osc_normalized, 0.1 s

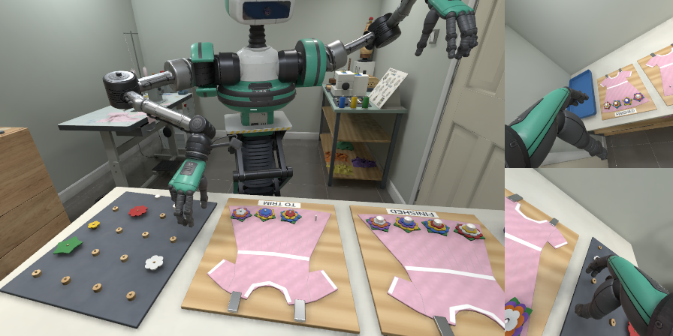R 533 -241 867, 3 -1 -100, 89 -45 3, 65, tips 15 7 125, 24 87 125, 7 87 125, -10 40 66, -21 39 59. L 446 396 1221, 0 0 -100, -100 0 0, 96, tips 15 12 123, 21 -106 124, 4 -106 125, -13 -107 122, -28 -104 102. Base. Camera 1083 -152 1264, -89 10 -45, 13 99 -3

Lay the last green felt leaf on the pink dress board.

[0.004, -0.146, -0.001, 0.007, 0.005, 0.001, -0.35, 0.000, 0.000, 0.000, 0.000, 0.000, 0.000, 0.000, 0.000, 0.000, 0.000, 0.000, 0.000, 0.000, 0.000, 0.000, 0.000, 0.000, 0.000, 0.000, 0.000, 0.000, -1.00, 0.000, 0.000, 0.000, 0.000, 0.000, 0.000, 0.000, 0.000, 0.000, 0.000, 0.000, 0.000, 0.000, 0.000, 0.000, 0.000, 0.000, 0.000]
